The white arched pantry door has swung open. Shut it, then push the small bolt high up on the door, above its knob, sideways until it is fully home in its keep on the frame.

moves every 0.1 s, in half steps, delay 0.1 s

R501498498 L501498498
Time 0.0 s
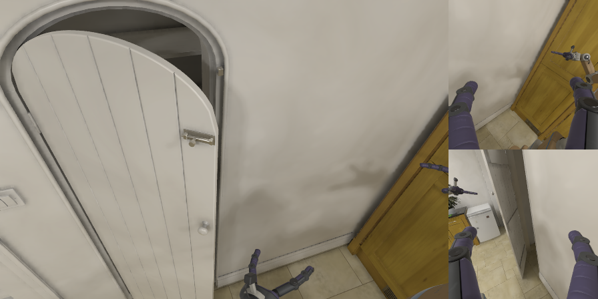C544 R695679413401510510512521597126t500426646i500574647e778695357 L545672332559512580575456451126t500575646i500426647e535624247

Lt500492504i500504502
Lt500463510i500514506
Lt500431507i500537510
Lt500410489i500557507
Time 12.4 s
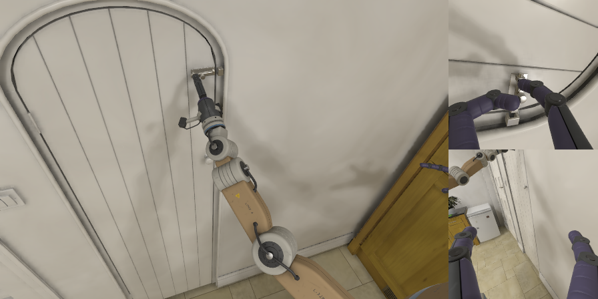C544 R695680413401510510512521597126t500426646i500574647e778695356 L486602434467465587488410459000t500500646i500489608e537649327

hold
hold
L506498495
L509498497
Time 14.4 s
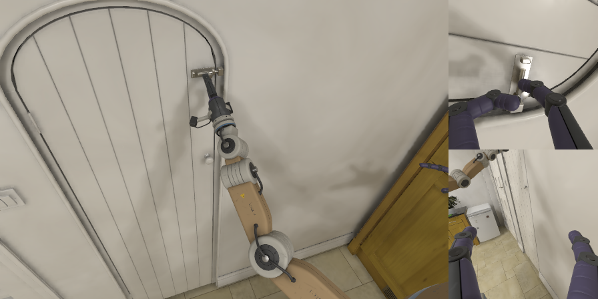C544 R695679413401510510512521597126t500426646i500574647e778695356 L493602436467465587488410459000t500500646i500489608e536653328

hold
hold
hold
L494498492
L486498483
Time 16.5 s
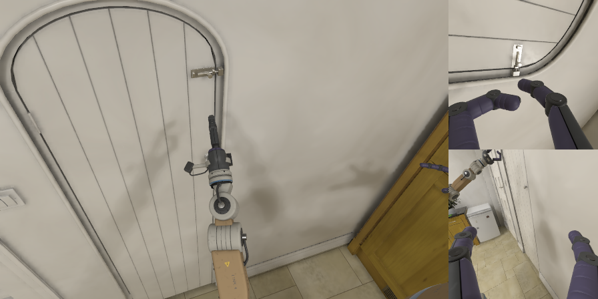C544 R695679413401510510512521597126t500426646i500574647e778695357 L498615403484457589494411456000t500500646i500489608e519671291

Lt500541508i500467537
Lt500560500i500451533
Lt500548496i500449516
Lt500533492
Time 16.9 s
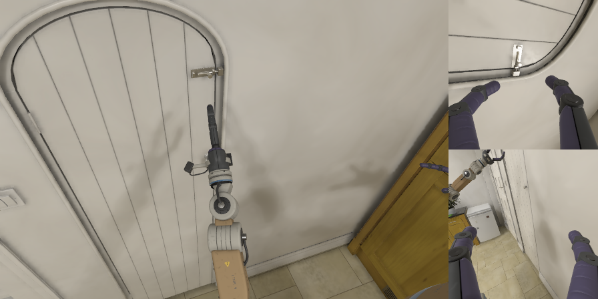C544 R695680413401510510512521597126t500426646i500574647e778695357 L498615403484457589494411456085t500552653i500450648e519671291

Li500484498
Li500495499
hold
hold
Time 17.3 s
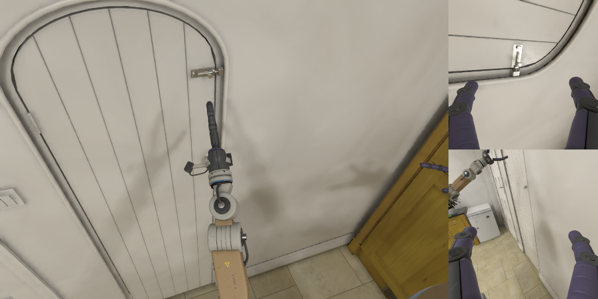C544 R695679413401510510512521597126t500426646i500574647e778695357 L498615403484457589494411456126t500574646i500426647e519671291

hold
hold
hold
hold
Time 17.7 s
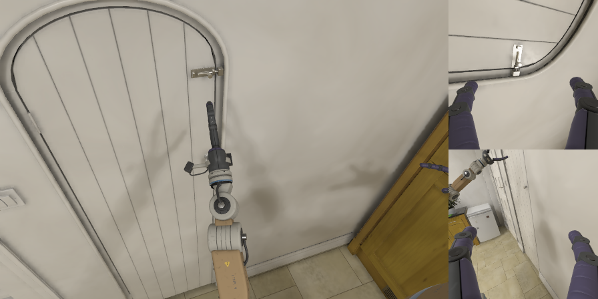C544 R695679413401510510512521597126t500426646i500574647e778695357 L498615403484457589494411456126t500575646i500426647e519671291

hold
hold
hold
hold
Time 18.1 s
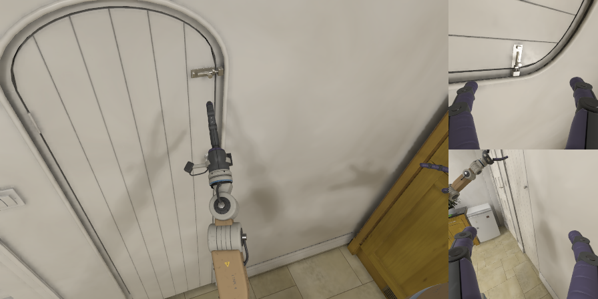C544 R695679413401510510512521597126t500426646i500574647e778695357 L498615403484457589494411456126t500575646i500426647e519671291

done
